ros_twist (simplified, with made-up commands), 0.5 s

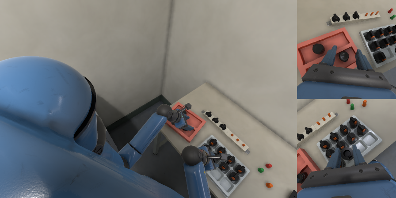R 418 -98 866, 49 -47 -73, -71 -70 -2, 38. L 526 96 860, 50 -49 -71, -67 -74 3, 60. Base. Camera 88 46 1603, 47 37 -80, 62 -78 0

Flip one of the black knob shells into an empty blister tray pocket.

right_twist: {linear: {x: -0.002, y: 0.000, z: -0.019}, angular: {x: -0.01, y: 0.03, z: -0.02}}
right_gripper: {position: 0.032}
left_twist: {linear: {x: 0.000, y: 0.003, z: -0.020}, angular: {x: 0.03, y: -0.02, z: 0.00}}
left_gripper: {position: 0.060}
cmd_vel: {linear: {x: 0.000, y: 0.000}, angular: {z: 0.000}}
